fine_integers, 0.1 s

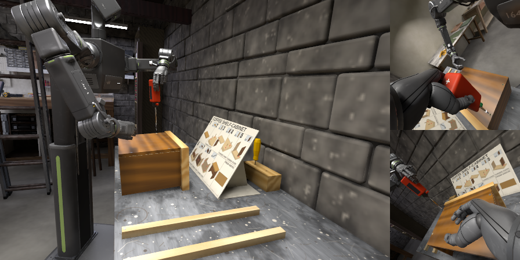R 283 -279 248, -47 85 -22, 88 45 -13, 30, tips 12 18 104, 18 61 105, 3 61 106, -10 62 102, -23 63 92. L 348 -13 395, -2 -2 -100, 3 100 -2, 30, tips 36 -19 102, 15 -66 105, 4 -57 103, -9 -36 47, -18 -35 42. Base. Camera 605 -1073 406, -6 98 -19, 100 7 5
28305,-27936,24830,-10404,-15212,-6615,2968,1243,1830,10445,1777,6054,10534,321,6061,10564,-1046,6159,10214,-2295,6321,9170,34791,-1286,39534,-406,-31248,340,2962,3585,-1921,10185,1525,-6589,10474,365,-5696,10335,-887,-3603,4694,-1817,-3470,4248,0,0,0

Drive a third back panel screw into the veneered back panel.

28276,-27951,24827,-10411,-15220,-6610,2968,1249,1819,10445,1745,6119,10557,345,6130,10569,-1049,6151,10215,-2302,6316,9170,34853,-1211,39183,-405,-31198,369,1469,2910,-4720,9206,1612,-5123,10277,402,-4737,9895,-904,-3621,4667,-1783,-3471,4255,-3,-2,2
